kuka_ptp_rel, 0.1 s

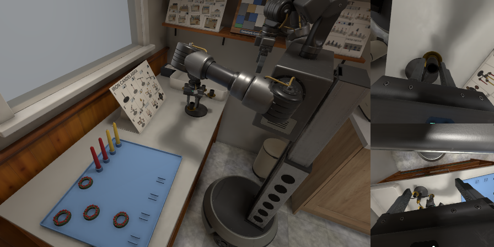R joints 153 3 -84 124 -47 52 -138, 210 14 463, 0 0 -100, -26 97 0, 110. L joints 97 1 -111 89 -69 8 110, 508 20 127, 1 0 -100, 93 37 0, 36. Torso joints 766. Base. Camera 73 863 766, 37 -67 -64, -84 -54 8

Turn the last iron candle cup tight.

R: PTP_REL {A1 -0.01, A2 0.01, A3 0.06, A4 0.08, A5 0.02, A6 -0.04, A7 0.10}
L: PTP_REL {A1 0.67, A2 -0.06, A3 -1.14, A4 0.46, A5 1.34, A6 0.62, A7 7.41}
